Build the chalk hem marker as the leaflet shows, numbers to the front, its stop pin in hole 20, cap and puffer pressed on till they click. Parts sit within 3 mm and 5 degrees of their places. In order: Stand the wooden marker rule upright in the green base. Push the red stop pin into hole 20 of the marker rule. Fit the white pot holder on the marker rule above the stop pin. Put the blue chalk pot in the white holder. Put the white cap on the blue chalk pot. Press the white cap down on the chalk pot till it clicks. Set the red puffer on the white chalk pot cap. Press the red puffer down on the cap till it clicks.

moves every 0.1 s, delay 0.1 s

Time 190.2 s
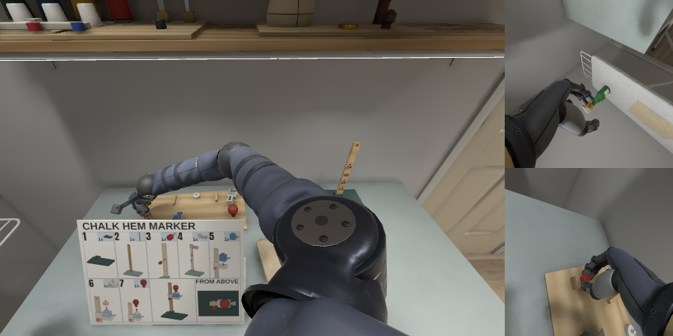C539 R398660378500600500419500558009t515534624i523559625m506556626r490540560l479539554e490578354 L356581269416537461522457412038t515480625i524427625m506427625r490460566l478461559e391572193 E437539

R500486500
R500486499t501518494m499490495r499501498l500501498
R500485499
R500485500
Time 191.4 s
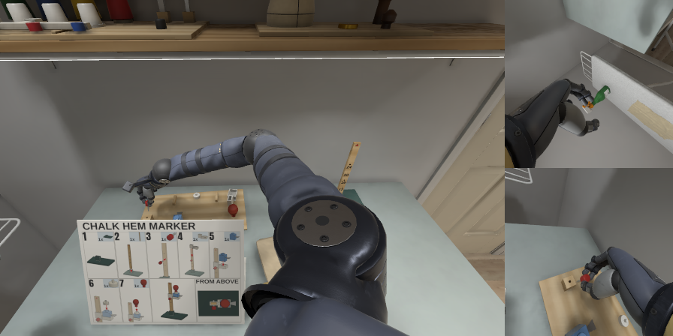C539 R405646382478597489426491567009t515534624i523558625m506556625r490543556l478542551e508573360 L356581269416537461522457412038t515480625i524427625m506427625r490460566l478461559e391572193 E437539

R530497512485513518500t501518494i498492497
R530497512485514517500
R531497510485514516500
R533498509484515515500
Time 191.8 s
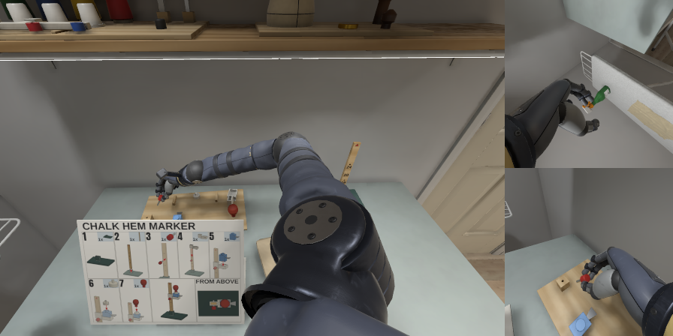C539 R416645387450583477444489582008t514534624i524558625m506556625r490543556l478542551e526576360 L356581269416537461522457412038t515480625i524427625m506427625r490460566l478461559e391572193 E437539

R533498509483516513500
R533498508483516512500t502519493i498491497m500489494
R533497506484516511500t501518494m500490495
R533498505484516510500
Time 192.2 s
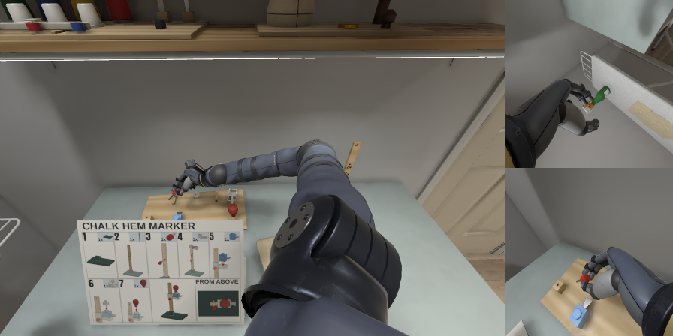C539 R430643391429565473465501594009t514534624i523558625m506556625r490543556l478542551e541579357 L356581269416537461522457412038t515480625i524427625m506427625r490460566l478461559e391572193 E437539

R533498505484515510500t501520493i498490496m499489494
R533498504485515509500t501519493
R533498503486515509500t502520493
R536497502485516509500t502523491i498489496m499488493
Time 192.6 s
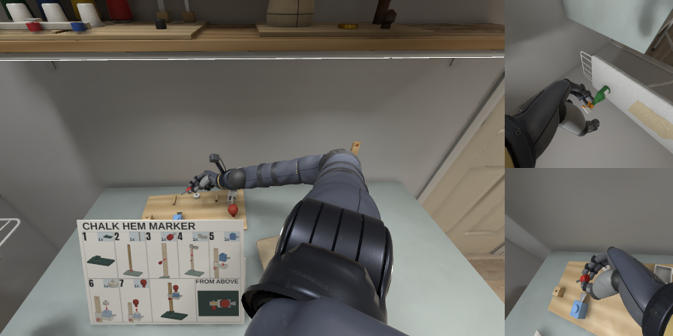C539 R443641394415548478486520597009t514533624i523558625m506556625r490543556l478542551e555582351 L356581269416537461522457412038t515480625i524427625m506427625r490460566l478461559e391572193 E437539

R541497502485518510500t502526489i498488495m499486492e535517469
R545497501485519510500e537524460
R549498500485520511500t503525490i498487495e535528453
R550497499486520512500e530531447
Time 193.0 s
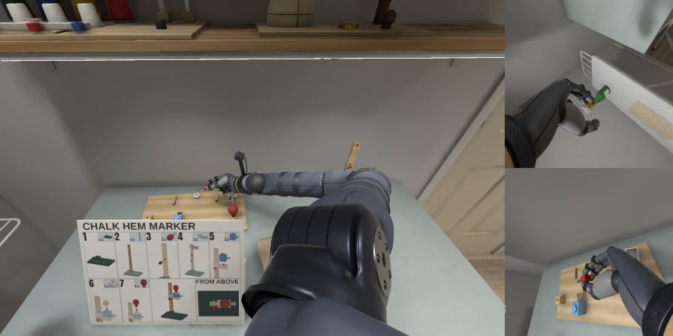C539 R460639395406532492506541591006t514535623i523559625m503554624r490543556l478542551e569589339 L356581269416537461522457413038t515480625i524427625m506427625r490460566l478461559e392572193 E437539

R551497498487520512500e525528444
R553498497489520512500t502523491i497485494e521521446
R554498497490521512500e518516447
R556498496490522512500
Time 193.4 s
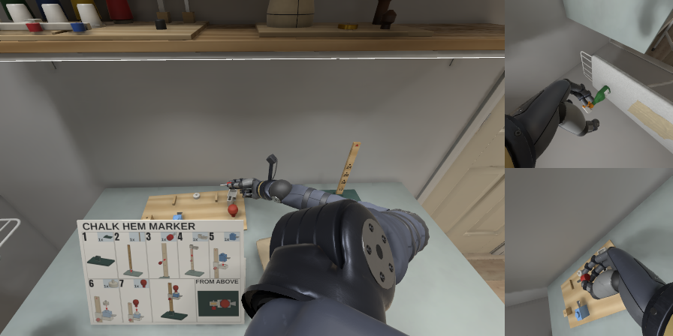C539 R482638396403516517523560576005t514536623i524559625m503553623r490543556l478542551e581599316 L356581269416537461522457412038t515480625i524427625m506427625r490460566l478461559e391572193 E437539

R557498495491522513500
R558499494492522513500e501517444
R558499494492522513500i497484494m502490495e497515447
R558499494493522514500e495511453
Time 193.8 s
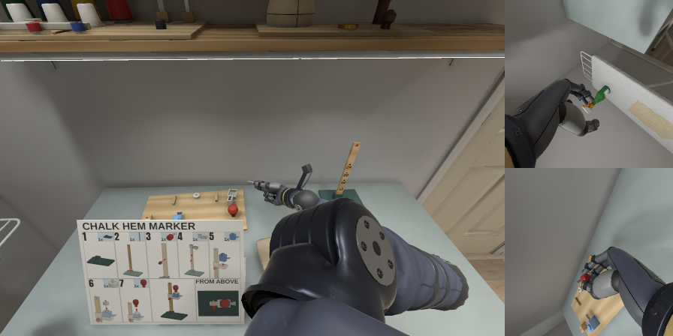C539 R508636395411503546533575557005t514536623i524559625m503553623r490543556l478542551e586606293 L356581269416537461522457413038t515480625i524427625m506427625r490460566l478461559e391572193 E437539

R559499494494522514500t501522491i497484493m502491495
R559499494494522514500t500521492m501492495
R559498495493522513500t499516494i497485494m500494497
R559498495493521513500t498515495i496486495m500496498
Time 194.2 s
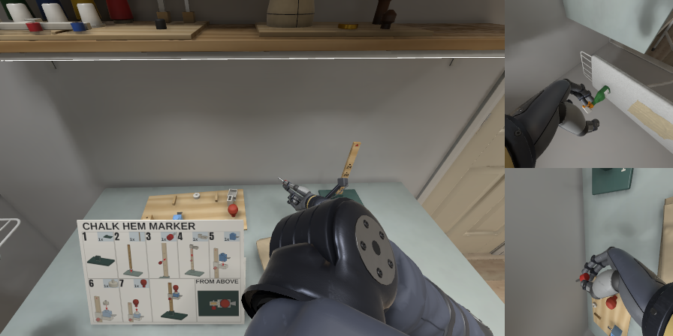C539 R534635394432493573532587538006t516536624i525560625m506552624r490543556l478542551e584609274 L356581269416537461522457412038t515480625i524427625m506427625r490460566l478461559e391572193 E437539

R558498494493521514500t498516494
R559499494493522514500e494502484
R559498495493522514500t499515494
R558498496493521515500t499515495
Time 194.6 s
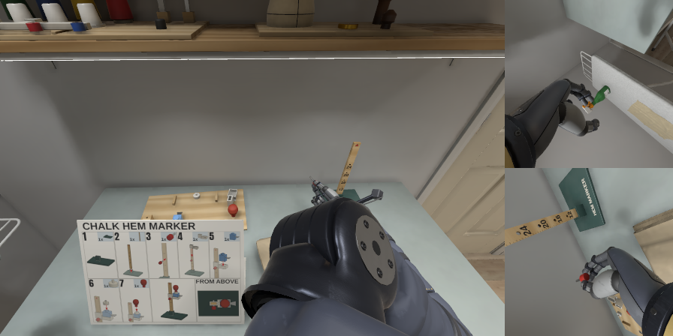C539 R561635392460492591522596519006t515535624i524561625m506552624r490543556l478542551e581610265 L356581269416537461522457412038t515480625i524427625m506427625r490460566l478461559e391572193 E437539

R555498496492520515500m500497499
R547497500493517512500
R536497506495512509500
R522499510497507506500t499516494i498485494
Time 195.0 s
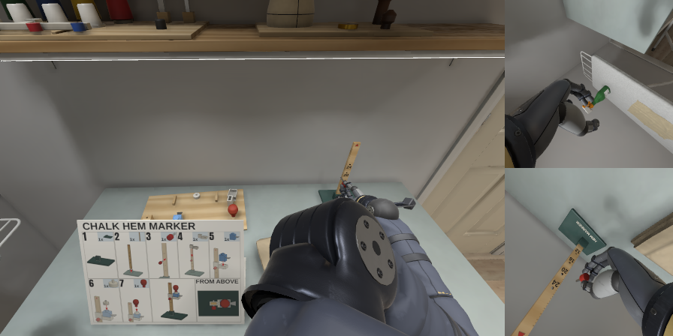C539 R586634392489497599505600503006t515535624i523560625m506552624r490543556l478542551e581609264 L356581269416537461522457412038t515480625i524427625m506427625r490460566l478461559e391572193 E437539

R509500511498504502500t499515494
R502499509i497485494
R500499505
R500500502500500500500
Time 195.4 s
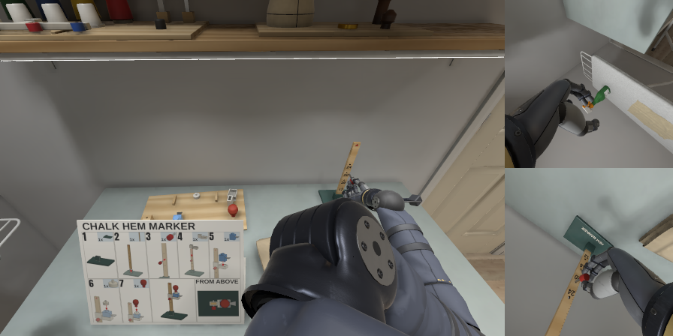C539 R592634396496500600500600500006t514535623i525560625m506552624r490543556l478542551e583609270 L356581269416537461522457412038t515480625i524427625m506427625r490460566l478461559e391572193 E437539

hold
hold
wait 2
R499501500
R498501502
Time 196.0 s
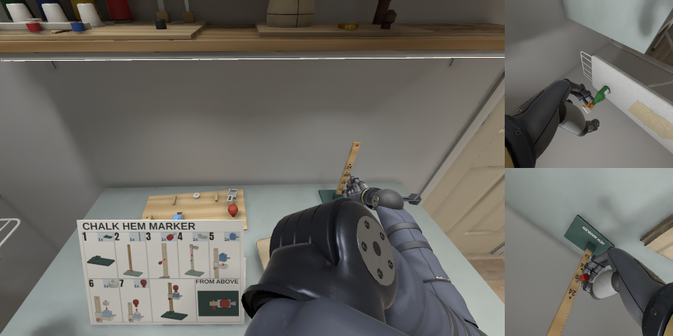C539 R592634397496500600500600500006t514535623i524560625m506552624r490543556l478542551e583610270 L356581269416537461522457412038t515480625i524427625m506427625r490460566l478461559e391572193 E437539

R497501502
R497501502
R498501501
hold
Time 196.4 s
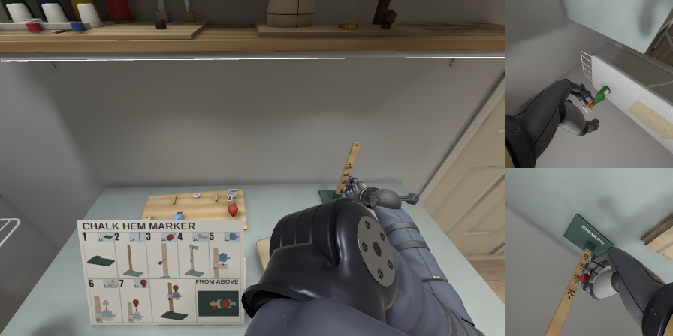C539 R591634397496500600500600500006t514535623i524560625m506552624r490543556l478542551e582610271 L356581269416537461522457412038t515480625i524427625m506427625r490460566l478461559e391572193 E437539

hold
R500500501
R500500502
R500500504
R500499505
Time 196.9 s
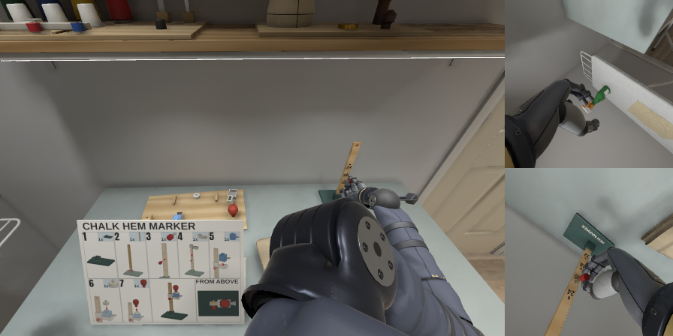C539 R590634398496500600500600500006t514535623i524560625m506552624r490543556l478542551e582610272 L356581269416537461522457412038t515480625i524427625m506427625r490460566l478461559e391572193 E437539

R500499505
R500500505
R500500506
R500500506
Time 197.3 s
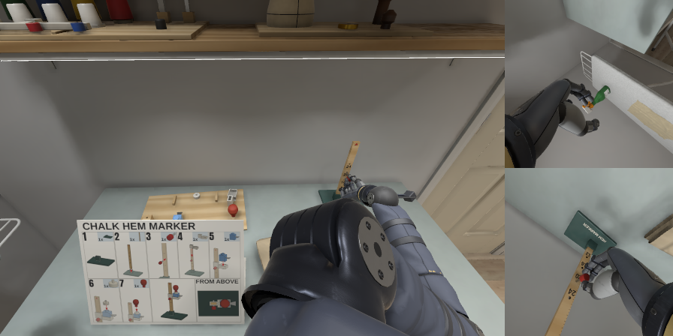C539 R590634400496500600500600500006t514535623i524560625m506552624r490543556l478542551e582610274 L356581269416537461522457412038t515480625i524427625m506427625r490460566l478461559e391572193 E437539

R500500504
R500500502
hold
hold
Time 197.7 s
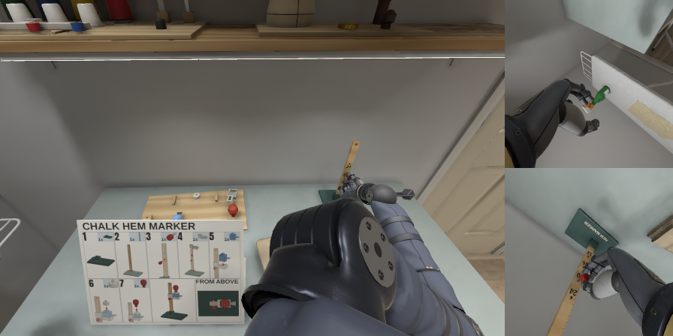C539 R590634402496500600500600500006t514535623i524560625m506552624r490543556l478542551e582611276 L356581269416537461522457412038t515480625i524427625m506427625r490460566l478461559e391572193 E437539

R500500502
R500500505
R500500507
R500500507t501515495m501498498
R500500506
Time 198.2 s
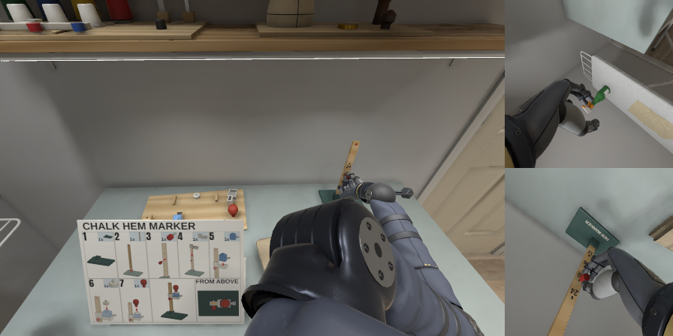C539 R590634404496500600500600500006t514535623i524560625m506552624r490543556l478542551e582611278 L356581269416537461522457412038t515480625i524427625m506427625r490460566l478461559e391572193 E437539

R500500504
Ri497485494m500499500
Rt500517494i497484493
Rt499515495i497485494
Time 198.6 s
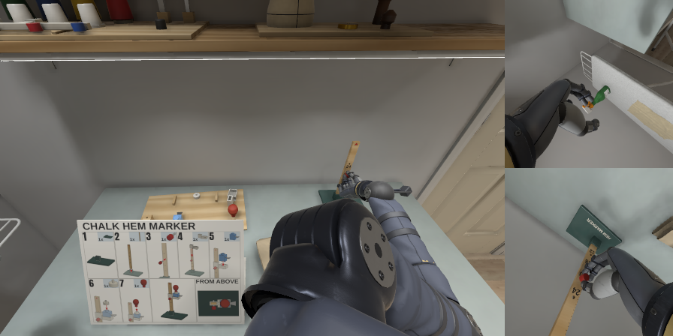C539 R590634405496500600500600500006t515535624i524560625m506552624r490543556l478542551e582611279 L356581269416537461522457412038t515480625i524427625m506427625r490460566l478461559e391572193 E437539

hold
Rt500515495
hold
hold
R500501501
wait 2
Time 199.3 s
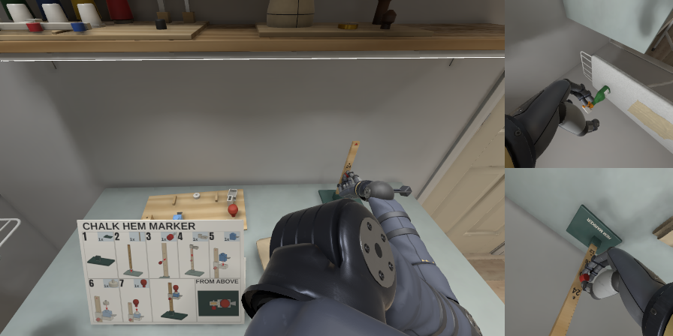C539 R590634406496500600500600500006t515534624i523560625m506552624r490543556l478542551e582611279 L356581269416537461522457412038t515480625i524427625m506427625r490460566l478461559e391572193 E437539

Rt500513496i498488495
Rt500504499i499496499
Rt500499500i500501500m500501500
Rt500498500i500502500m500503500
Rt500497500i500503500m500504500
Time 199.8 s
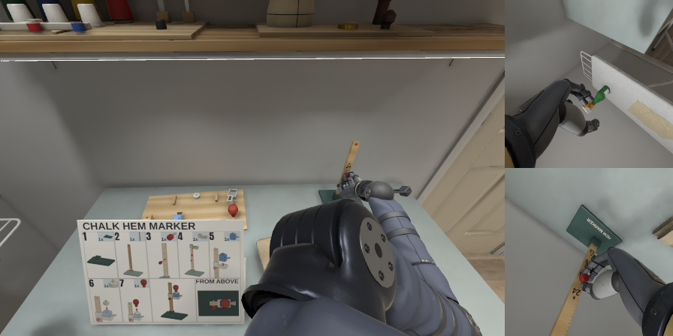C539 R590634406496500600500600500008t515533624i524560625m506552624r490543556l478542551e582611279 L356581269416537461522457412038t515480625i524427625m506427625r490460566l478461559e391572193 E437539

Rt500497500i500504500m500505500
Rt500488500i500512500m500517501r500498504l500498503
Rt501481500i500519500m500524501l500499503
Rt501485500i500514500m500521501r500498507l501498506
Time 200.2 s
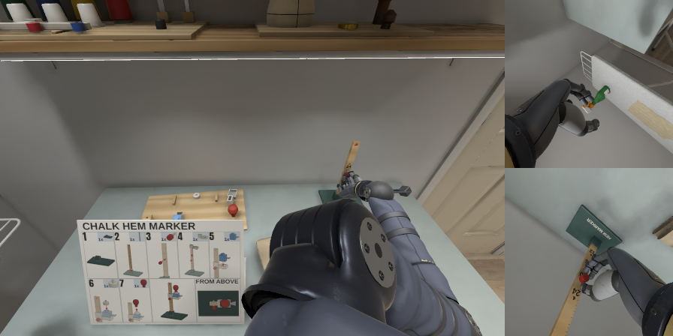C539 R590635406496500600500600500020t514528624i524566625m506560624r490543556l478542551e582611279 L356581269416537461522457412038t515480625i524427625m506427625r490460566l478461559e391572193 E437539

Rr500500504l501499503
Ri500502500r500500502
Rr500500502l500500502
hold
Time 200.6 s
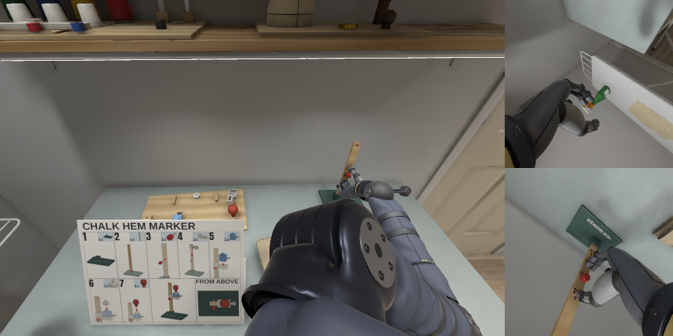C539 R590635406496500600500600500053t515513624i524580625m506581625r490541562l478540556e582611279 L356581269416537461522457412038t515480625i524427625m506427625r490460566l478461559e391572193 E437539

Rr500500502
Rr500500502l500500502
R500500499
R500500497r500499501
R499500491500500501500l501499501
R498500485500500502500
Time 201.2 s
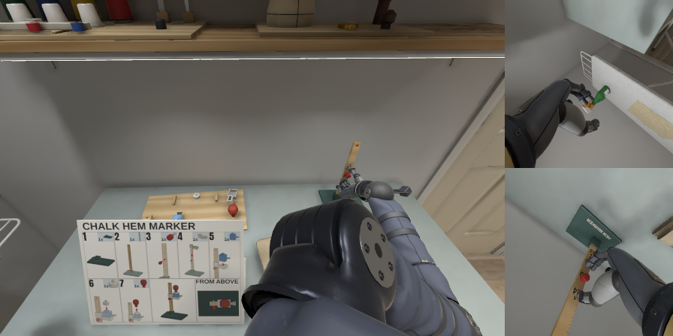C539 R590635405496500600500600500053t515513624i524581625m506581625r490541566l478540559e582611279 L356581269416537461522457412038t515480625i524427625m506427625r490460566l478461559e391572193 E437539

R492500482499500506500
R485499483499500511500
R476499490497499517500
R469500498494499522500
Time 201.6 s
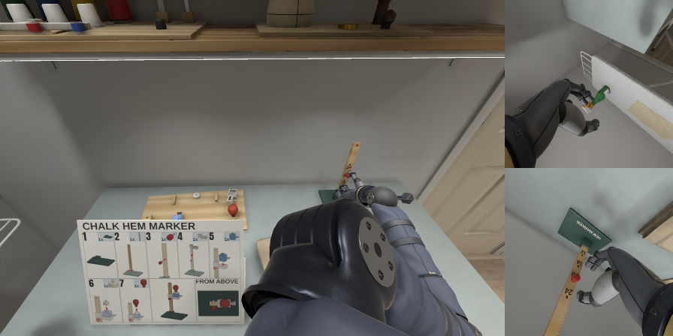C539 R587634398496501600491600499053t515513624i524581625m506581625r490540566l479539560e581611273 L356581269416537461522457412038t515480625i524427625m506427625r490460566l478461559e391572193 E437539

R465500504491499524500
R465500506489498523500
R465500506486498522500
R465500507484498520500
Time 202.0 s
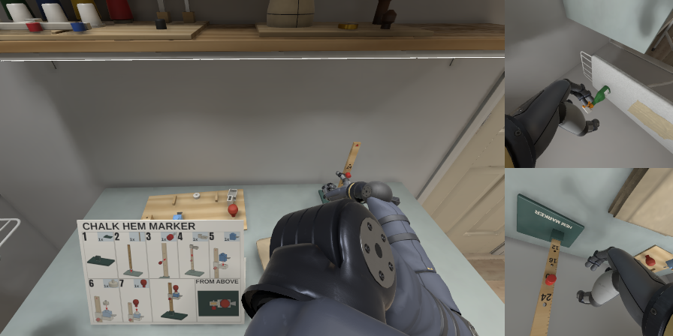C539 R571635399492514599455588484053t515513624i524581625m506581625r490540566l479539560e582612279 L356581269416537461522457412038t515480625i524427625m506427625r490460566l478461559e391572193 E437539

R465501509482499519500
R464502510480501517500
R462503510480504516500
R461505511480507515500
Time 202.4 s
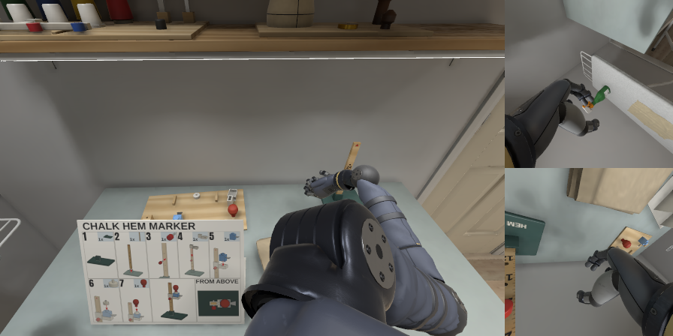C539 R557636402486535593436568465053t515513624i524581625m506581625r490540566l479539560e582610289 L356581269416537461522457412038t515480625i524427625m506427625r490460566l478461559e391572193 E437539

R459507511480510513500
R457507510480512512500
R456508510481515511500
R455509510482516510500
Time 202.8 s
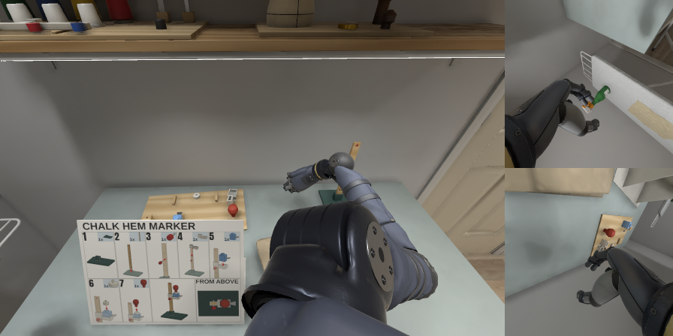C539 R537641406490561579417539459053t515513624i524581625m506581625r490540566l479539560e577611307 L356581269416537461522457412038t515480625i524427625m506427625r490460566l478461559e391572193 E437539

R454510510483517509500
R453510509482518508500
R453510509482518507500
R453510509482518506500e470505529
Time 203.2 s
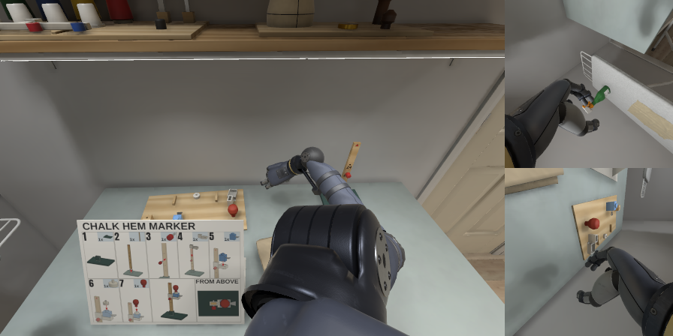C539 R520645409498577564406521472053t515513624i524581625m506581625r490540566l479539560e570612316 L356581269416537461522457412038t515480625i524427625m506427625r490460566l478461559e391572193 E437539

R452510509481517506500
R452510510480516506500
R452509510479515506500
R454510510478513506500
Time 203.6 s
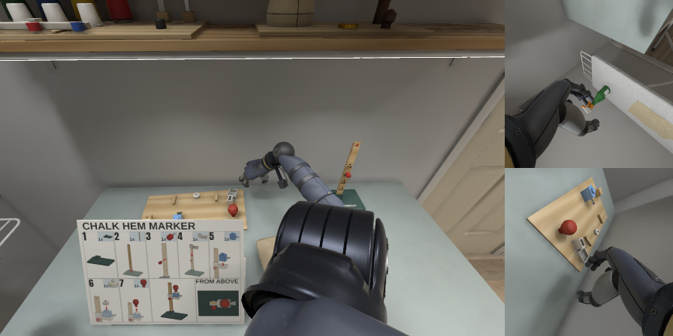C539 R499650412505592539401508493053t515513624i524581625m506581625r490540566l479539560e556613329 L356581269416537461522457412038t515480625i524427625m506427625r490460566l478461559e391572193 E437539

R457511510479511505500
R463513509481508505500
R473514506487505504500
R484515503492503503500
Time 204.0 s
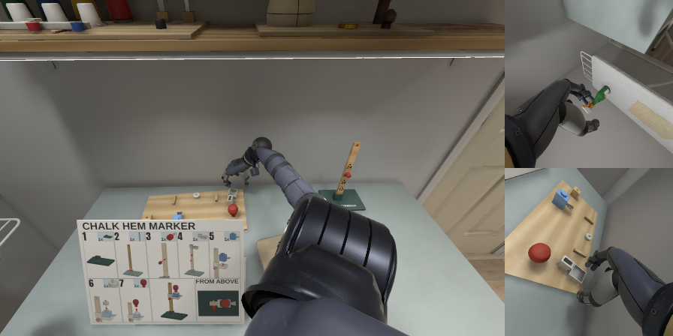C539 R481656415502600507400502509053t515513624i524581625m506581625r490540566l479539560e537608342 L356581269416537461522457412038t515480625i524427625m506427625r490460566l478461559e392572193 E437539

R493513500
R499509500
R501505500
hold
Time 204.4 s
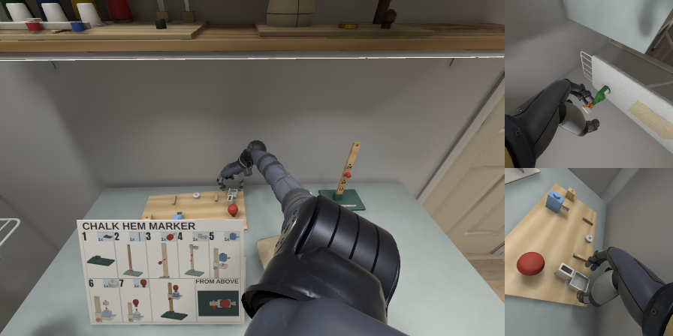C539 R476662415500600500401500511053t515513624i524581625m506581625r490540566l479539560e530608344 L356581269416537461522457412038t515480625i524427625m506427625r490460566l478461559e391572193 E437539

hold
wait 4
R500499499
hold
hold
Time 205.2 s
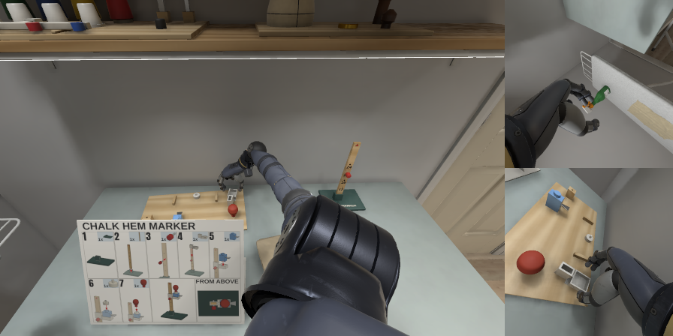C539 R476662415500600500401500511053t515513624i524581625m506581625r490540566l479539560e531608343 L356581269416537461522457412038t515480625i524427625m506427625r490460566l478461559e391572193 E437539

hold
R500506500
R500512500
R500515499
